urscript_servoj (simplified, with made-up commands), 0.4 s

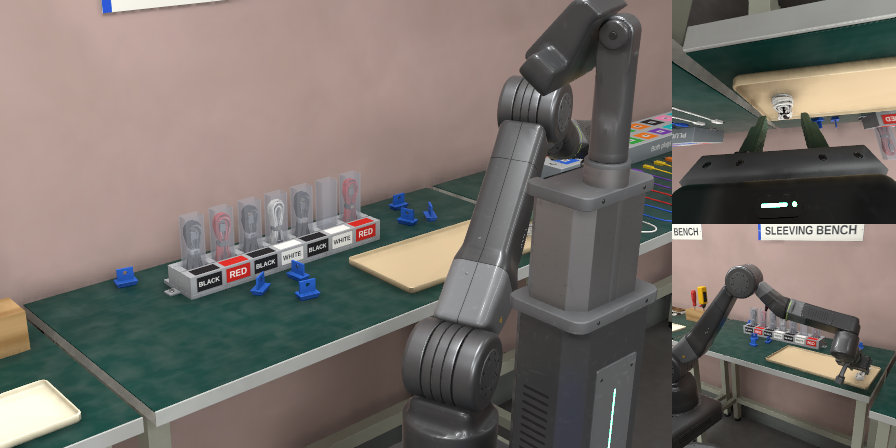R joints 70 49 54 52 64 94, 404 -607 49, 76 -4 -64, 6 100 0, 48. Torso joints 227. Base. Camera -789 907 739, 73 -59 -35, -63 -77 -1
servoj([1.2230, 0.8561, 0.9502, 0.9032, 1.1101, 1.6481])
rq_move(145)
set_torso([0.227])
set_base([0.000, 0.000, 0.0000])

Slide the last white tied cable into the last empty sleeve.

servoj([1.2241, 0.8887, 0.9748, 0.9265, 1.0705, 1.6001])
